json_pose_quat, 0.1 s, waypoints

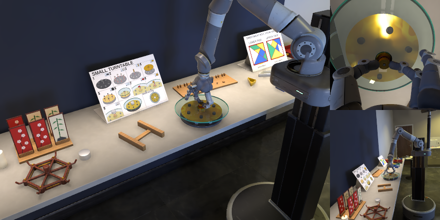R 280 -431 81, 1 -6 -100, 9 -99 6, 22, tips 0 -26 158, 30 99 174, 0 20 159, -30 100 174. Base. Camera 1101 822 972, -36 -77 -53, -89 45 -4
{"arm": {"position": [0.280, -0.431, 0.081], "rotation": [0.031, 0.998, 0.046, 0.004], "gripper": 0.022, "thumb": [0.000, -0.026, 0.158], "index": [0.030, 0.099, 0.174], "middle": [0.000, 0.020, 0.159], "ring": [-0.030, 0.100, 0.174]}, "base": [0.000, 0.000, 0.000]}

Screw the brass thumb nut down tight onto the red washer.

{"arm": {"position": [0.281, -0.430, 0.080], "rotation": [0.031, 0.982, -0.188, -0.003], "gripper": 0.009, "thumb": [0.000, -0.007, 0.147], "index": [0.030, 0.095, 0.177], "middle": [0.000, -0.009, 0.143], "ring": [-0.030, 0.099, 0.175]}}
